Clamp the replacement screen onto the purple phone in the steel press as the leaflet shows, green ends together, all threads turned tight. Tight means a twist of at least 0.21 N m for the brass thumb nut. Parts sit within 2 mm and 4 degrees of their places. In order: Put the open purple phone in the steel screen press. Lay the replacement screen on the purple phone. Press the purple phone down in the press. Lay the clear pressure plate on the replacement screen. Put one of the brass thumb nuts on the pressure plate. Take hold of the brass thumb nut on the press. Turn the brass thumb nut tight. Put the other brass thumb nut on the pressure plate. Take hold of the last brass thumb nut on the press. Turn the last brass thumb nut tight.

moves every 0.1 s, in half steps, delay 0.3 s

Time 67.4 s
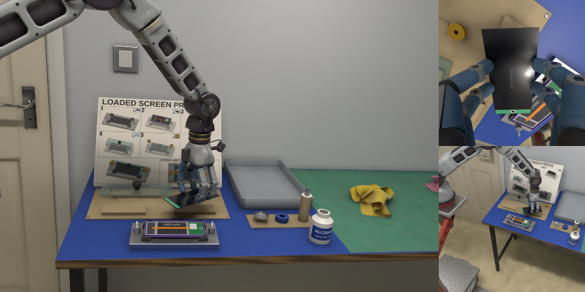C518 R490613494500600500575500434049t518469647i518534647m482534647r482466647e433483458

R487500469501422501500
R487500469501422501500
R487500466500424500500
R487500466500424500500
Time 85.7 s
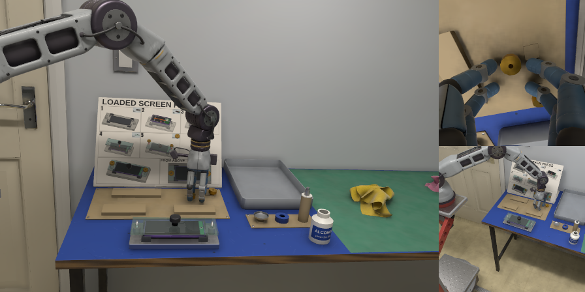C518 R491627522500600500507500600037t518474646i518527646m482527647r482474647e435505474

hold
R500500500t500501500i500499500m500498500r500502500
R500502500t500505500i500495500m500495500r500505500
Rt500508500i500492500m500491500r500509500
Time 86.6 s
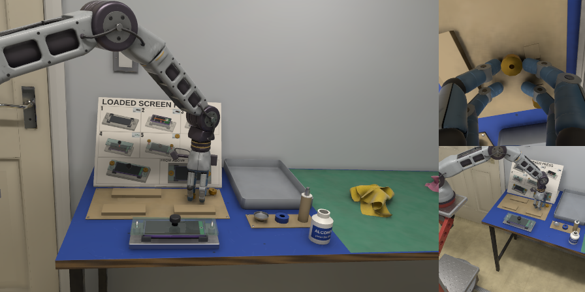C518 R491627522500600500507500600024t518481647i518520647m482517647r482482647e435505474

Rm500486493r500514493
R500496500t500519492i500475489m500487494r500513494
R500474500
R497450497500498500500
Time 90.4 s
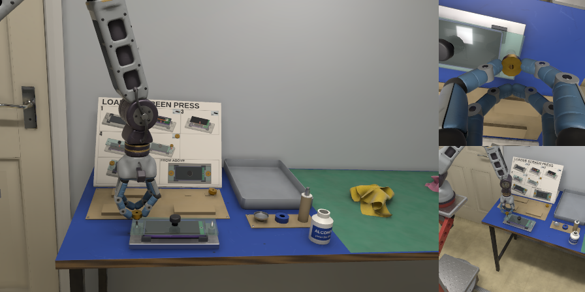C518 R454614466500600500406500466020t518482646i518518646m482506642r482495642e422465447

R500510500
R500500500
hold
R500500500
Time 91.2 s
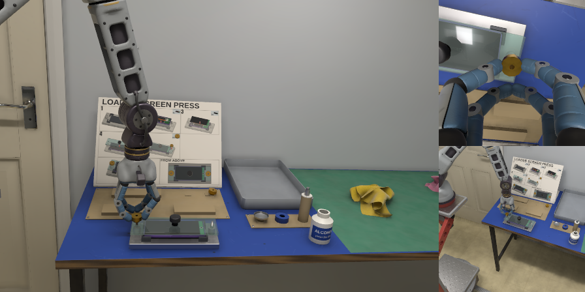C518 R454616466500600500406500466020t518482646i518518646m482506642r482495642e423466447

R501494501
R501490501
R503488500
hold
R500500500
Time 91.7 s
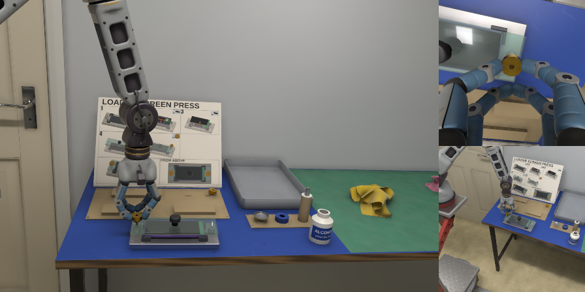C518 R455615466500600500406500466020t519482646i518518646m482506642r482495642e423466447

R500506500
R500510500
R500510500
R500510500
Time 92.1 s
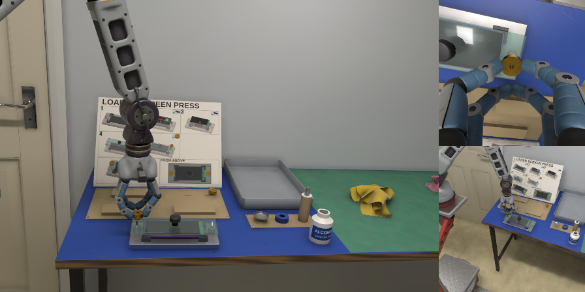C518 R455615466500600500406500466020t519482646i518518646m482506642r482495642e423465447

R500510500
R500508500
R500504500
R500498500
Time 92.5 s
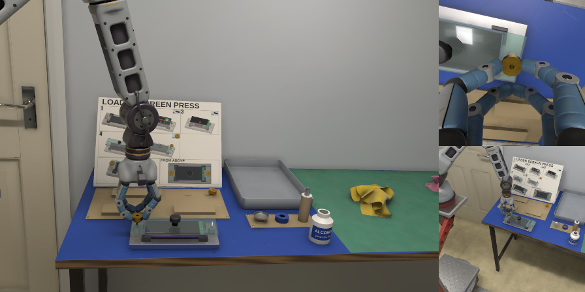C518 R455617466499600500406500466020t518482646i518518646m482506642r482495642e424467448

R500498500
hold
hold
hold
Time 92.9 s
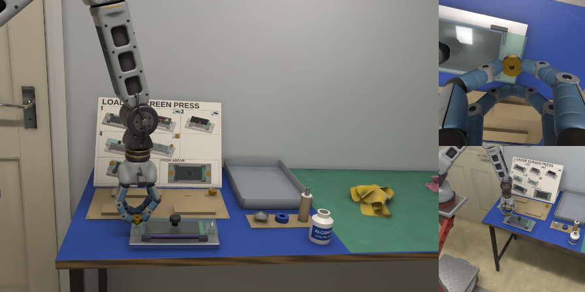C518 R455618466500600501406500466020t518482646i518519646m482506642r482495642e424467448

hold
R504498499499516499500
R506498500499538499500
R511500500500570500500
R514500497500598500500
R517500495499612501500
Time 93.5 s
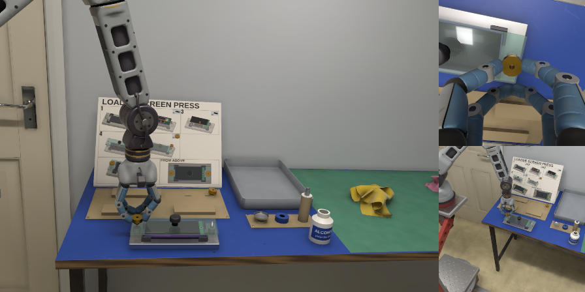C518 R455617466500600500403500474020t518482646i518519646m482506642r482495642e424467448

R517500492499616501500
R514500489500616500500
R512500486499616499500
R509500483500616500500
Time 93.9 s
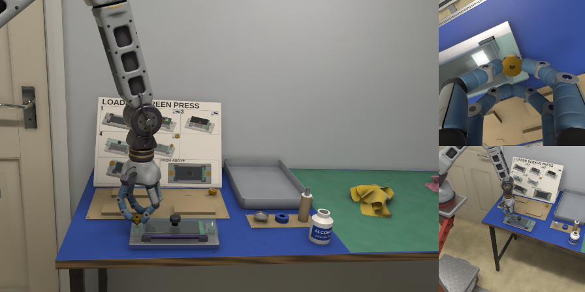C518 R458617466500600500406500533020t518483646i518519646m482506642r482495642e425468447

R506500483500616500500
R503498480499616501500
R499498482499614501500
R495498483500614500500
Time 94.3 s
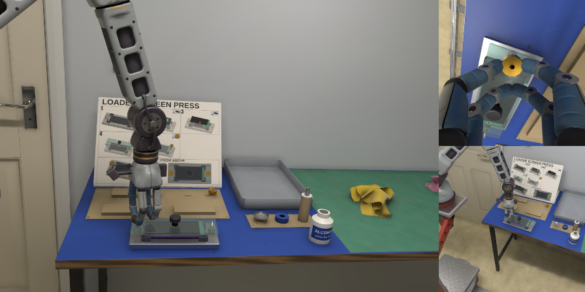C518 R461618463500600501473499596020t518483646i518519646m482506642r482495642e427468445

R492498483499616499500
R489498486499616501500t500517493i500473488
R486498488499616501500
R486498491500616500500
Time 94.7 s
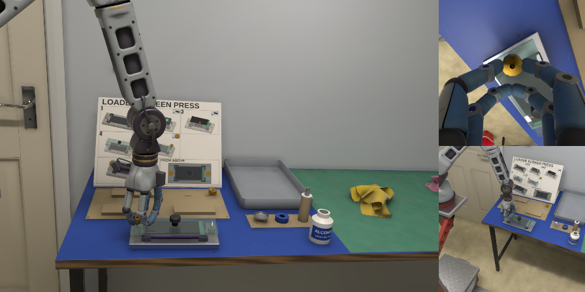C518 R460618459500600501554499584020t518483646i518519646m482506642r482495642e427468443

R483498494500616500500
R482498498500616500500
R483498502499616501500
R484498507499616501500
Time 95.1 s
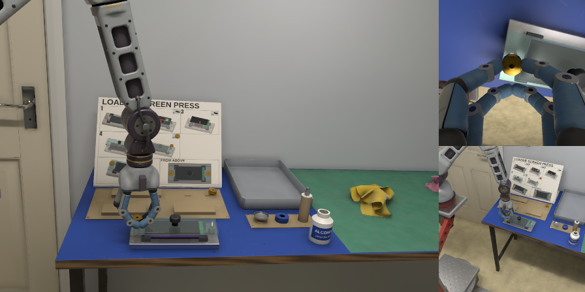C518 R457618457500600500599500515020t519482646i518518646m482506642r482495642e426467442

R486498508500616500500
R488498511500616500500
R491498514500616500500
R495500515499616499500
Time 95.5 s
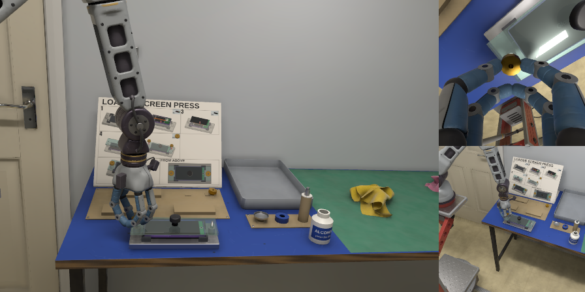C518 R453618458500600500577500436020t519481646i518518646m482506642r482495642e425466444

R500500517499616499500i500476489
R502498517500616500500
R507498516500614500500
R510500513499602501500
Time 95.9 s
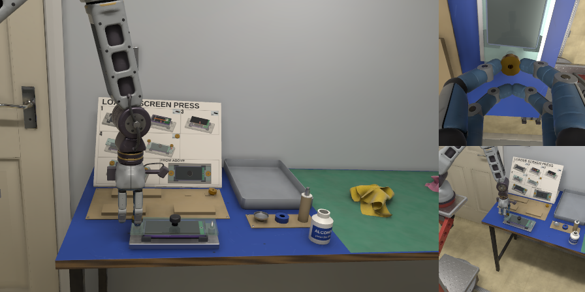C518 R452618462500600500504500400020t518481647i518517646m482506642r482495642e424466446

R508500509499584501500
R506498506500550500500
R504498502500520500500
hold
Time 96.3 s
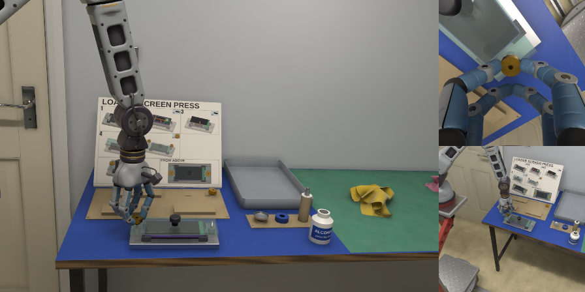C518 R453618465499600500433500426020t518481646i518517646m482506642r482495642e424467448

hold
R499500499500486500500t500515494i500481492m500490495r500510495
R496500496500466500500t500505499i500493498m500497499r500503499
R493498490500432500500t500499500i500501500m500501500r500499500
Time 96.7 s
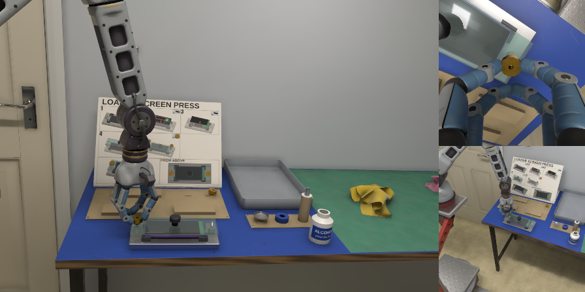C518 R453618465499600500422500437020t518481646i518517646m482506642r482495642e424467448

R492500486500402500500
R495500483501386499500t500500499i500501500
R496500482501382499500t500500499i500501500m500501500r500499500
R499500482500384500500t500498500i500502500m500503500r500497500
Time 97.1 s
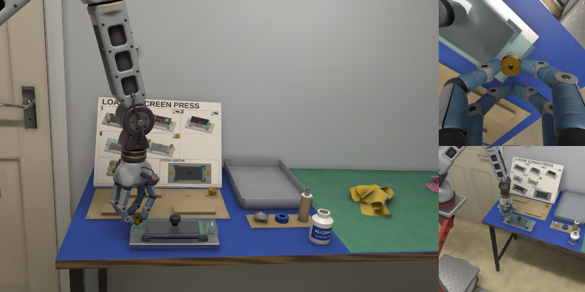C518 R452617464499600500448500415023t518479647i518518647m482507642r482493642e424466447

R503500483500384500500t500498500i500503500m500503500r500497500
R507500485500384500500t500497500
R512500486500384500500t500499500m500506502r500494502
R514500489500384500500m500508503r500492503
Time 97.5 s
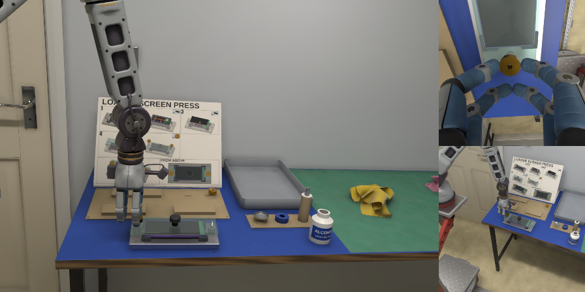C518 R452618460500600500529500404027t518477647i518520647m482509642r482491642e424466445

R516500490500384500500t500502500m500509503r500491503
R517500495500384500500m500508502r500492502
R518500499501384501500m500506502r500494502
R517500503501384501500
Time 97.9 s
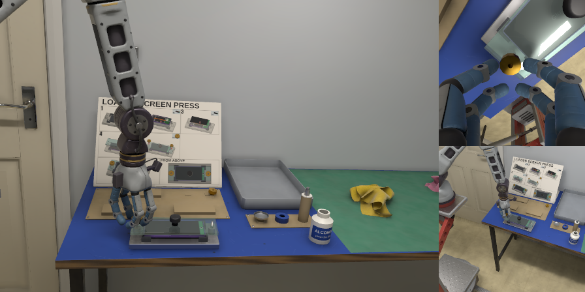C518 R454617457500600500591500459031t518476647i518522647m482515644r482485644e426466443

R517500506501386499500
R515500510501384499500r500499500
R512500513500384500500
R510500516500384500500
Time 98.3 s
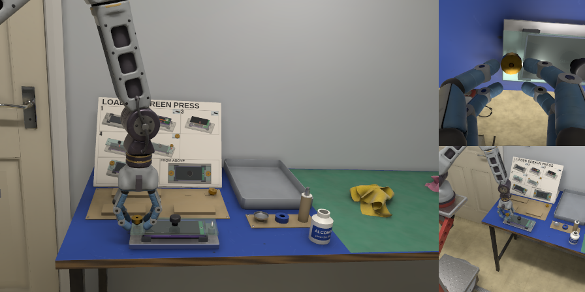C518 R458617458500600500591500541029t518477647i518522647m482522647r482478647e427467442

R507500516500384500500
R502500517500384500500m500501500
R498500518500384500500
R495500518501384501500
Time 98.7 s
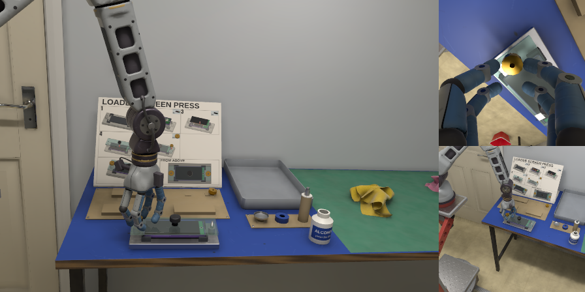C518 R460617460500600500539500592030t518477647i518523647m482522647r482478646e427468443

R493500515501386501500
R488500514501386499500
R486500511501384499500
R484500507500384500500
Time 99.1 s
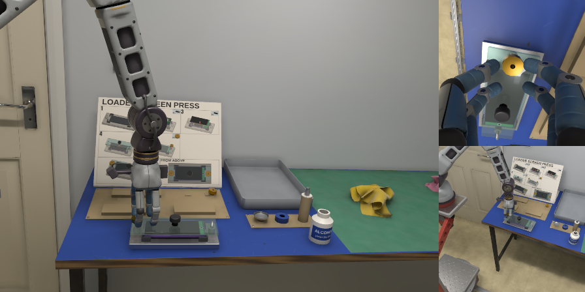C518 R460618464499600500448500585030t518477647i518523647m482523647r482477646e427469446

R484500504500386500500
R484500501500398500500
R486500500500416500500
R490500498500450500500
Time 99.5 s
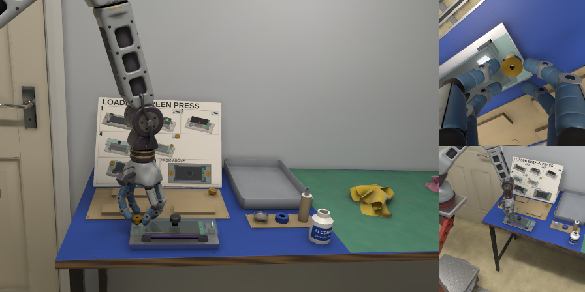C518 R457618466500600500402500518030t518477647i518523647m482523647r482477646e425468448

hold
hold
hold
R501500501500504500500t500504500i500496500m500496500r500503500
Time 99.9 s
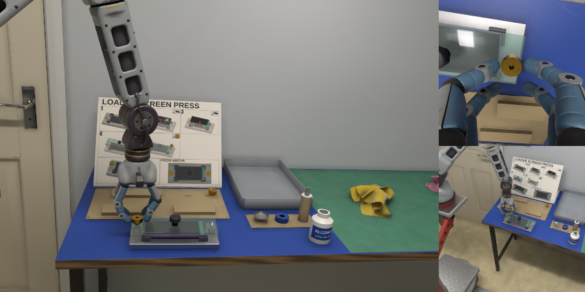C518 R455618466500600500405500469030t518477647i518523647m482523647r482477646e424467448

R503500503500512500500t500505500i500494500m500495500r500505500
R506500503500528500500t500505500m500495500
R507500502500550500500t500501500i500499500m500495500r500505500
R513500502500580500500t500504498i500493497m500495498r500504498
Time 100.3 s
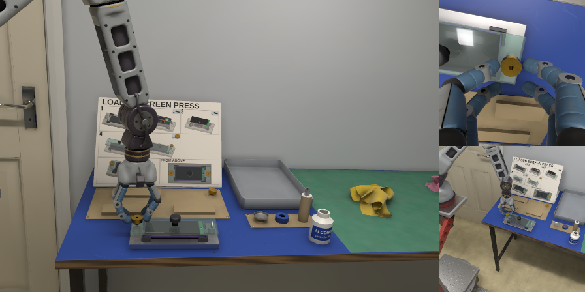C518 R455617466500600500405500470026t518479647i518521647m482522647r482479646e424467448

R517500498500606500500t500511495i500483493m500486494r500513494
R519500493500620500500t500518492i500474488m500478489r500521490
R516500490500622500500t500518492i500473487m500480490r500520490
R513500488500622500500t500518492i500472487m500487494r500513494
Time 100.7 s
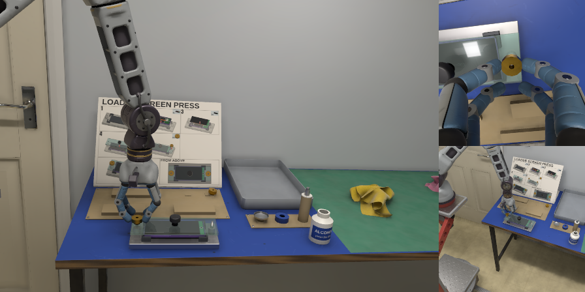C518 R457618467500600500401500515023t518481647i518520647m482515646r482484645e425468448

R510498485500622500500t500518493i500473488r500512495
R507498482499622501500
R505498482499622501500
R499498482500622500500
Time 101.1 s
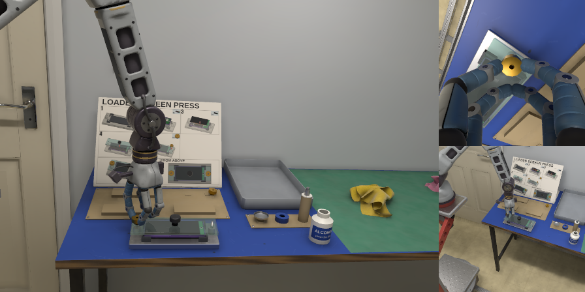C518 R460618464500600500450500586020t518482646i518518646m482505641r482494641e427468446

R495498483499622499500
R492498483499622501500
R489498486499622501500
R485498490500622500500
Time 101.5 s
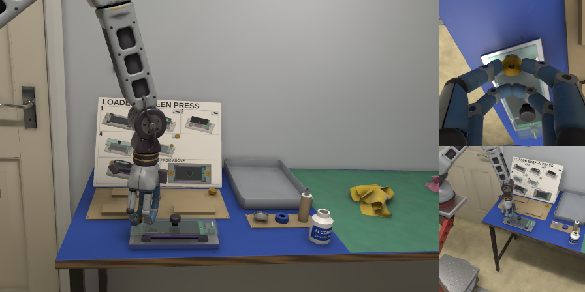C518 R460618460500600501536500593020t518482646i518518646m482505642r482494642e427468443

R482498493500622500500
R482500495500622500500i500475489m500489495r500510495
R482498501499622501500
R483498505499622501500
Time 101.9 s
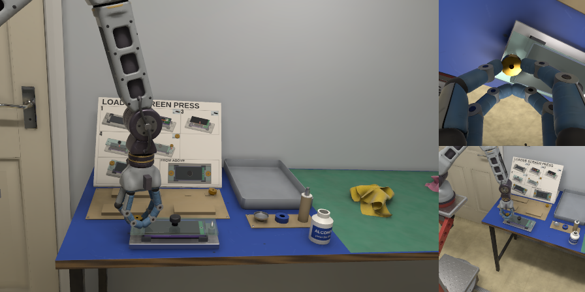C518 R458618458500600500595500531020t518482646i518518646m482505642r482494642e427467442

R483498508500622500500
R486498511499622499500t501517493i499476490m500490495r500509496
R490498515500622500500m500491495
R494498517500622500500
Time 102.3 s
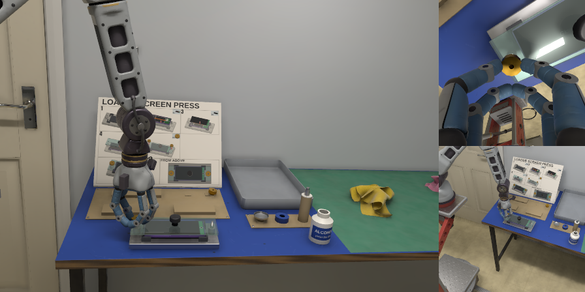C518 R454618458499600500590501455020t518482646i518518646m482505642r482494642e426466443

R498498518500624500500i499477490m500491496
R501498518499624501500
R505498517500620500500
R508500514499606499500t500516494i500478491m500492496r500508496
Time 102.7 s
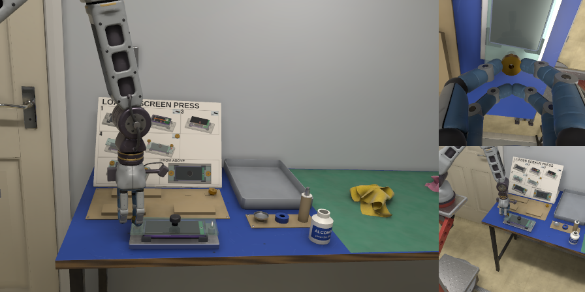C518 R452618462500600500511500401020t519482646i518518646m482505642r482494642e424466446

R508500511499586499500
R506498506500550500500r500507497
R501498501500518500500t500515494i500478491
Ri500479491m500493497
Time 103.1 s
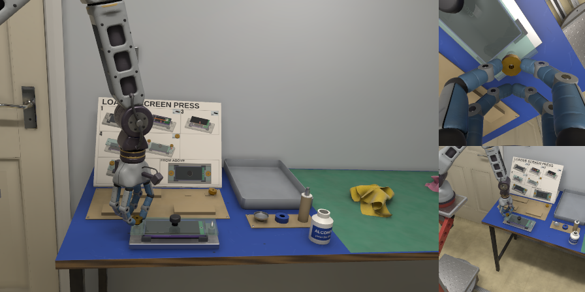C518 R453618465500600500435500424021t519482646i518518647m482506642r482494642e424467448

Rt500514494m500494497r500506497
Ri500480492
hold
hold
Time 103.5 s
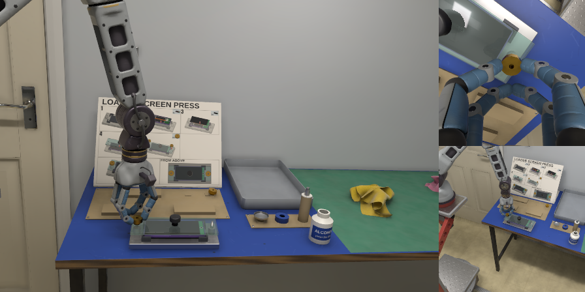C518 R453618465500600500425500434021t519482647i518518647m482506642r482494642e424467448

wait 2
R499498499500488500500t500507498i500489497m500497499r500503499
R496498496500468500500t500501500i500499500m500499500r500501500
R493498490500434500500t500499500i500501500m500501500r500499500
R492498486500404500500
R493498484500388500500t500499499i500501499m500501499r500499499
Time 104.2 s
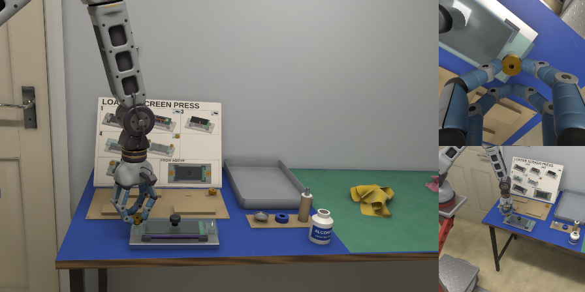C518 R453618465500600500429500430021t519481647i518519647m482506642r482494642e424467448

R496500482500384500500m500501500r500499500
R500500480500384500500t500497499i500504499m500504500r500496500
R505500482500386500500t500496500
R507500485501386501500i500503500
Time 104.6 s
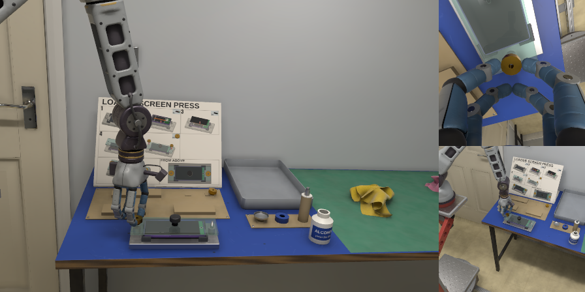C518 R452617462500600500501500400026t519479647i518521647m482508642r482492642e424466446

R510500487501384501500t500500501m500508502r500493502
R514500489501384499500t500502500i500499500m500509503r500491503
R517500492501384499500m500509503r500491503
R518500496500384500500m500507502r500493502
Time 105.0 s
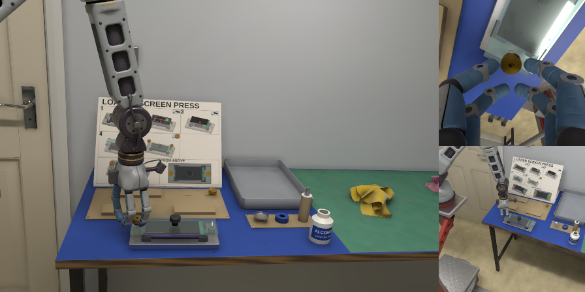C518 R453617458499600500575501434033t519475647i518524646m482512643r482488643e425466444

R517500500500384500500
R517500503500386500500
R517500506500386500500m500501501r500499501
R515500510500384500500r500499501
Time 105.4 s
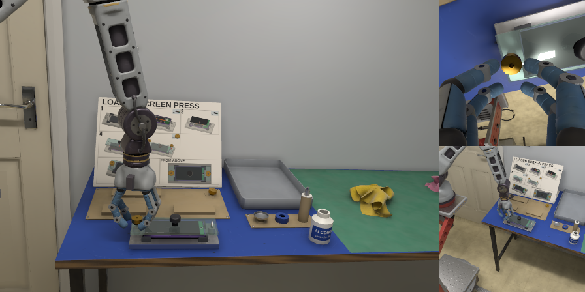C518 R457617457500600500599500513030t519477646i518523646m482522646r482479646e426466442

R512502513501384501500
R510502516501384501500
R505500517501384499500
R502498517501386499500
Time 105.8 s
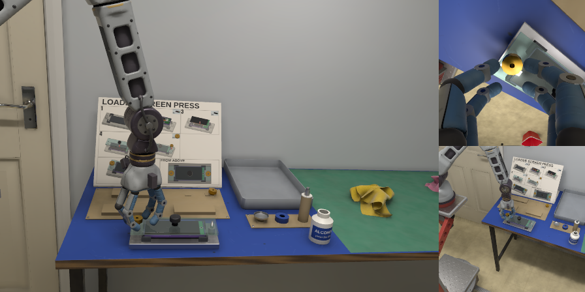C518 R460617459500600500556500583030t519477646i518523646m482523647r482477647e427468443

R500500517500386500500
R495500518500384500500
R491500517500384500500
R488500514501386499500
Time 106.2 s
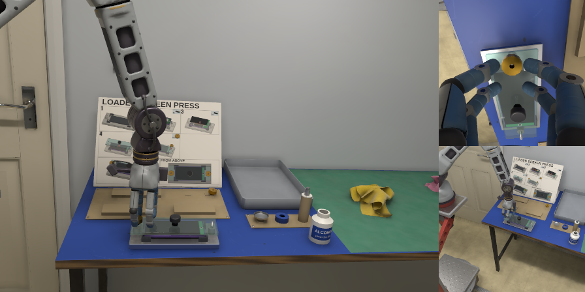C518 R460617463500600500476500597030t519477646i518523646m482523647r482477647e427468445

R484500510500386500500
R484498507500384500500
R484500504501386501500
R484500501501398501500
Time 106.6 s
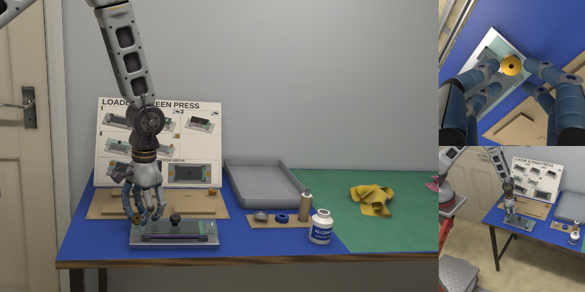C518 R458617466500600500412500547030t519477646i518523646m482523647r482477647e425468447

R487500498500416500500
R492500497500450500500
hold
R500500500
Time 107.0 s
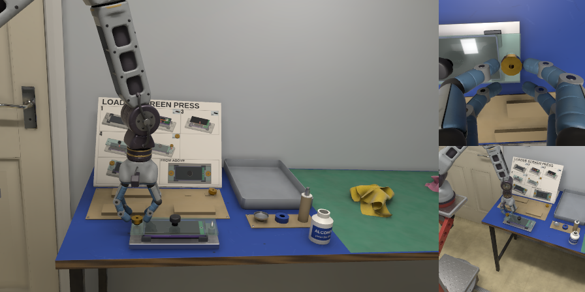C518 R455617466500600500402500481030t519477646i518523646m482523647r482477647e424467448

hold
hold
hold
R500502500
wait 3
